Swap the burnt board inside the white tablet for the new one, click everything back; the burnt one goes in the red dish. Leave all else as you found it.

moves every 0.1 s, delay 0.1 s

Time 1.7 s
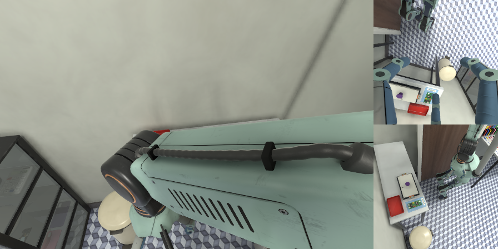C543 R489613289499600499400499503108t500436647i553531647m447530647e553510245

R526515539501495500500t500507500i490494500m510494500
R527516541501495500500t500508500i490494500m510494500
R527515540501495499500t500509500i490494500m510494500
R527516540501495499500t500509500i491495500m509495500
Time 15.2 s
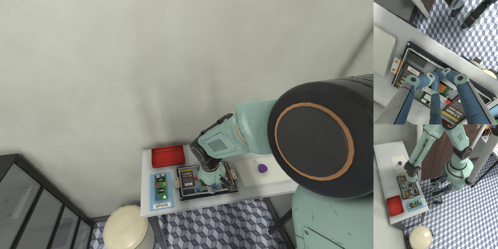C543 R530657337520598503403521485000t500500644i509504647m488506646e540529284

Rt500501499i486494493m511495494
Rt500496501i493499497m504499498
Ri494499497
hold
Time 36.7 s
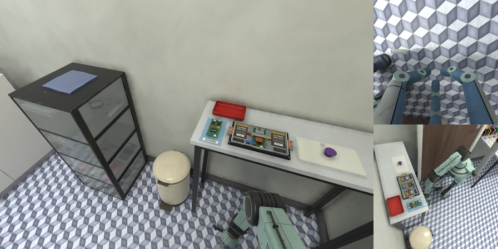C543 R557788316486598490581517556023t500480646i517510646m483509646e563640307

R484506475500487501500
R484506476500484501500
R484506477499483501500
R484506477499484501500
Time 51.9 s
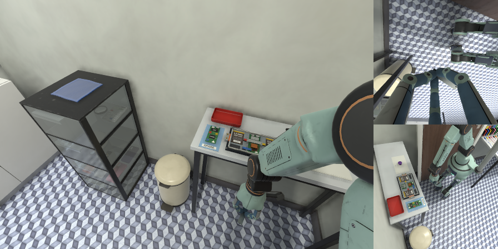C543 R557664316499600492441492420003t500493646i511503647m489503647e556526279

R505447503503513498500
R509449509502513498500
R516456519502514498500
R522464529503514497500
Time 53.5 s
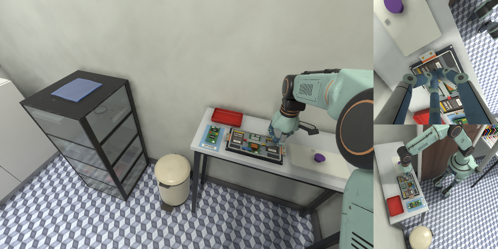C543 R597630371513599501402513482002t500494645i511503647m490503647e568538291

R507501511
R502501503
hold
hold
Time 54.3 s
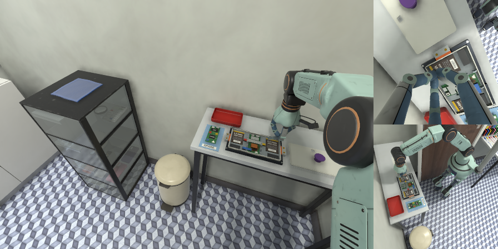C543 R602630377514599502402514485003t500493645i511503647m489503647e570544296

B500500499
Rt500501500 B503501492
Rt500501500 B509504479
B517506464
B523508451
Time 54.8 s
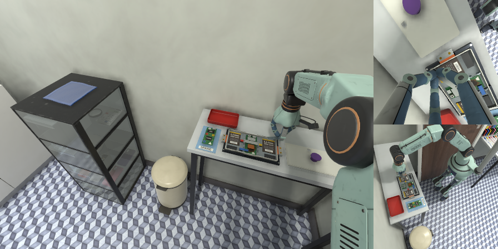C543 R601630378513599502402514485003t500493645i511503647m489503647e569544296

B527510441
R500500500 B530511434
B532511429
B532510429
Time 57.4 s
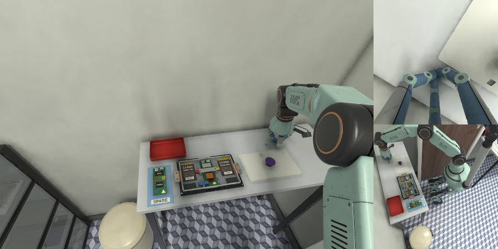C543 R605643380519598503403519486003t500493645i511503647m490503647e571549300

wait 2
Rt500498500i496501498m504501498
Rt500493501i501504499m499504499
Rt500490502i504506500m496506500
Rt500491501i505506500m495506500
Ri505506501m494506501
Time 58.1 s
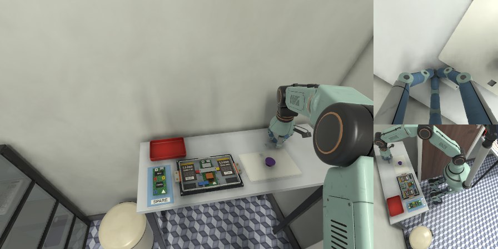C543 R605643380519598503403519486011t500485647i512505646m489505646e571549300

Ri505505501m495505501
Rm495505501
R499500500i504504502m496504502
R499490500
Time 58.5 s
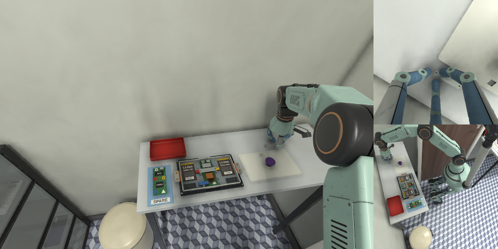C543 R605643380519598503403519486019t500482646i515509646m485509645e571549300

R497479498
R484473493i499499500m501499500
R470475487i498498499m502498499
R460485483
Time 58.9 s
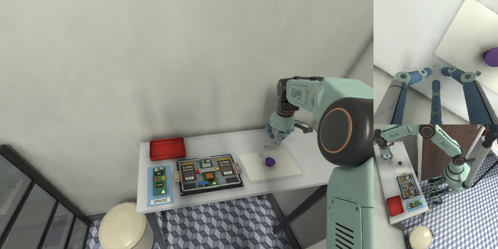C543 R599634378519598503403519486023t500482646i517511647m483511647e569545297

R455495481i499498500m501498500
R453499479m501499500
R454499480
R454499480499500500500
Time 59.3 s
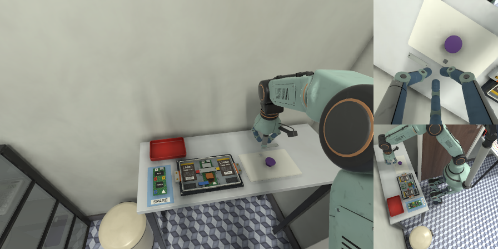C543 R580632369519598503403520486020t500482646i516509647m484509647e560535289

R454499480
R454499480500500500500
R454499480
R455499480
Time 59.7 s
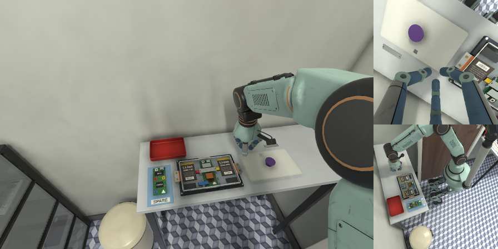C543 R559631360520598504403520486020t500482646i516509647m484509647e553529283

R455499480499500500500
R454498480
R456499481500500500500
R462499484500500500500
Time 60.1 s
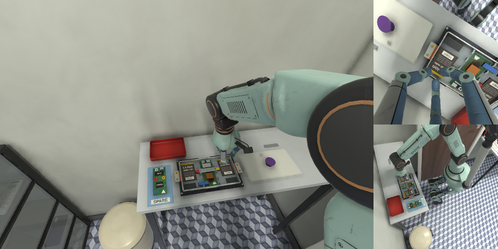C543 R539631352521598503403521486020t500482646i516509647m484509647e546526278

R472499488
R485500494
R495500498
hold
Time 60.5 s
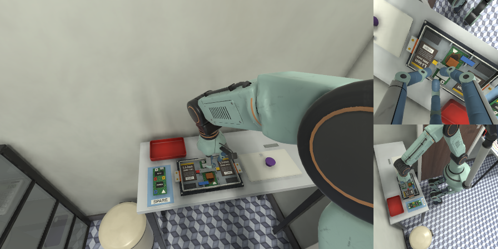C543 R528631348521598503403521486020t500482646i516509647m484509647e543525276

hold
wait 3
R500501499
hold
R500500500
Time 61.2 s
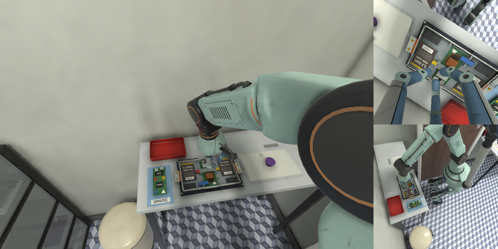C543 R528631347520598503403521486020t500482646i516509647m484509647e543525276

hold
hold
R502510498
R504520496
R504522497
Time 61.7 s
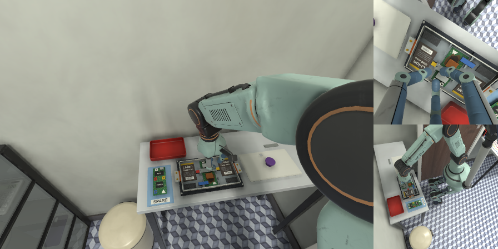C543 R529634347520598503403521486020t500482646i516509647m484509647e543525276

R502517499
R501510499
hold
R500501500
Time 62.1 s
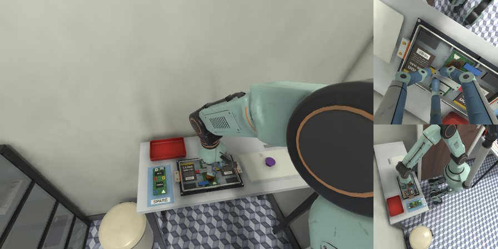C543 R530640346520598503403521486019t500482646i516509647m486508646e542527279

Rm498501501
Rt500505500i495497500m502499501
hold
Rt500505500i494497500m503498501
Rt500505500i494497499m503498500
Rt500505500i494497499m504498500
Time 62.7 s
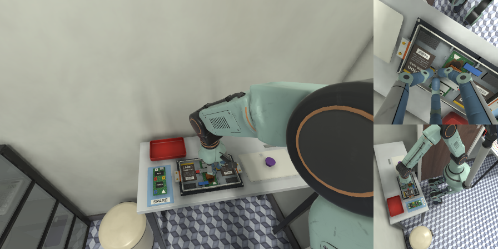C543 R530640346520598503403521486011t500487647i512506647m488507646e542527279

Rt500505500i493497499m505498500
Rt500505500i497500499m505497500
Rt500505500m507497499
Rt500503500m508496498
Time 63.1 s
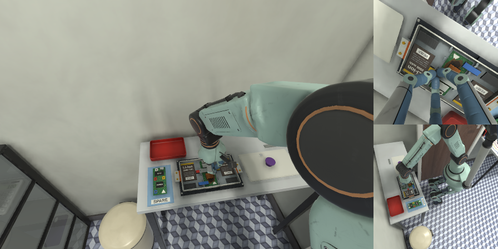C543 R530639346520598503403520486005t500493647i510505648m489506648e542527279

Rt500503498i491496496m508496496
Rt500511493i479490488m518490488
Rt500513491i475488484m522488484
Rt500506496i484493491m514493491
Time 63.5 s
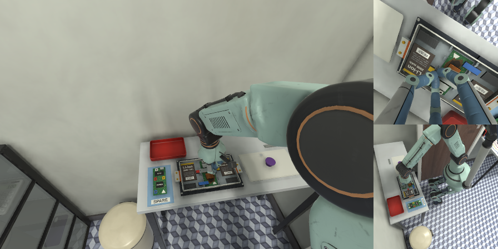C543 R529639346520598504403520486001t500498645i511504648m490505648e542527279

Rt500499500i491497496m507497496
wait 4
R502500500
hold
R502499500
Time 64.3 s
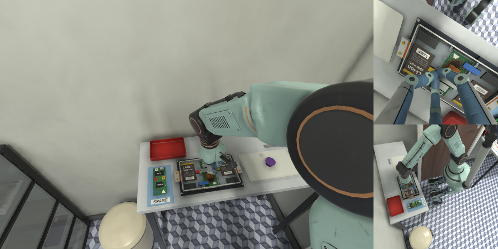C543 R530639346520598503403520486002t500496645i510505648m489505648e542527279

R501498500
R501498500
R501497500i492496496m508496496
hold
R501496500
hold
R501495500
hold
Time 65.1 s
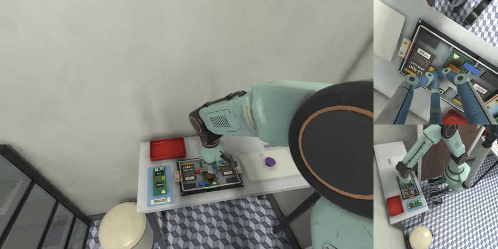C543 R530638346520598503403521486002t500496645i510504648m489505648e542526278

R500498500
hold
R500498500
hold
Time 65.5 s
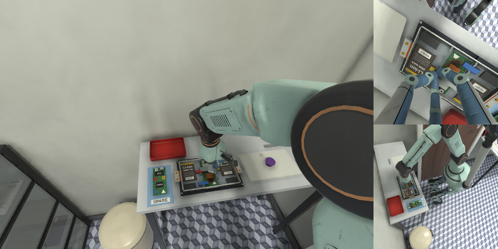C543 R530638346520598503403521486002t500496645i510504648m489504648e542526278

hold
hold
R500498500
R500495500
R500492500
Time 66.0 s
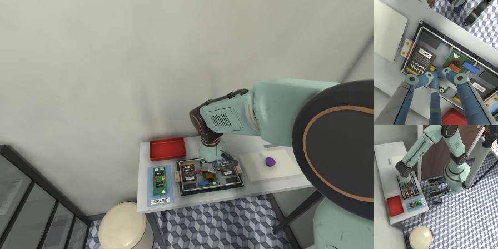C543 R530637346520598503403521486002t500496645i510504648m489504648e542526277

R500491500
R500491500
R500492500
R500495500
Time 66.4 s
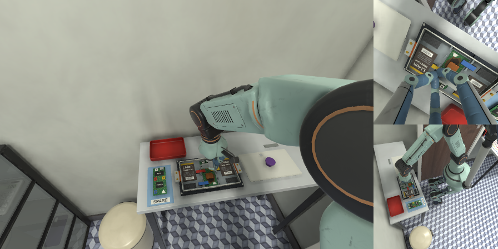C543 R530633346520598503403521486002t500496645i510504648m489504648e543525276

hold
hold
hold
R511501509
R524501519500500499500
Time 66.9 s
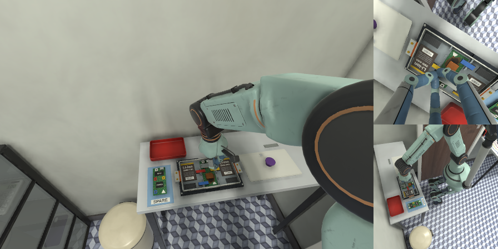C543 R530632346520598503403521486002t500496645i510504648m489504648e543524275

R533501527500500498500
R538501531
R540502532501500498500
R539502531501500497500
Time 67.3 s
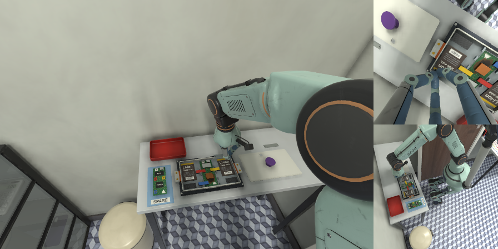C543 R546632358522597503404522486002t500496645i510504648m489504648e546528281

R540502532501500497500
R541502533501500497500
R540502532
R540503531501500498500
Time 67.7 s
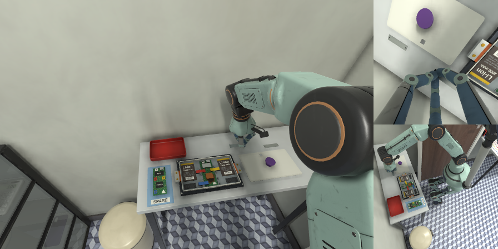C543 R564633373526597503404526486002t500496645i510504648m489504648e551535290

R535510528
R531517525
R518521515
R506520505
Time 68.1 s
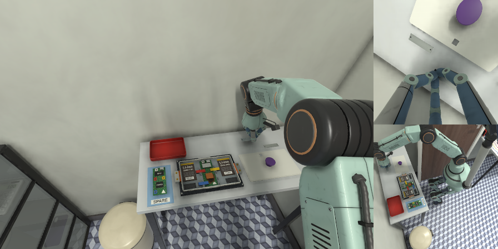C543 R579639384527596503405527486002t500496645i510504648m489504648e557546299

R500513500
hold
R500501500
hold
hold
